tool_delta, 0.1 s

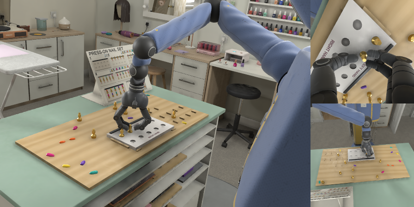R -48 601 1177, -5 100 0, -100 -5 3, 19, tips 0 -22 159, 15 20 160, -15 20 160. Base. Camera 1443, 4 37 93, 100 -9 0

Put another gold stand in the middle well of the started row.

R503510475500500500501t500500500i500500500m500500500 B500500500
